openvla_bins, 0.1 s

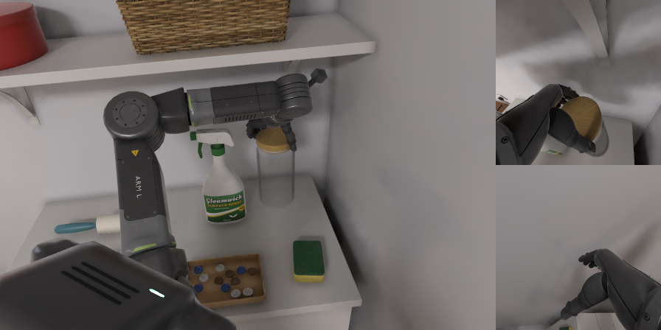R 169 224 252, 28 -42 86, 92 39 -11, 96, tips 15 -12 123, 21 106 124, 4 106 125, -13 107 122, -28 104 102. L 72 -71 920, 23 62 75, 68 46 -58, 94, tips 15 10 123, 21 -99 126, 4 -100 126, -13 -95 121, -28 -95 106. Camera 661, -6 -82 -57

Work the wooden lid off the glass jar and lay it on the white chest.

128 128 128 128 128 128 255 128 128 128 128 128 128 128 128 128 128 128 128 128 128 128 130 131 121 128 128 128 212 127 129 129 128 127 128 128 127 128 128 128 128 128 128 128
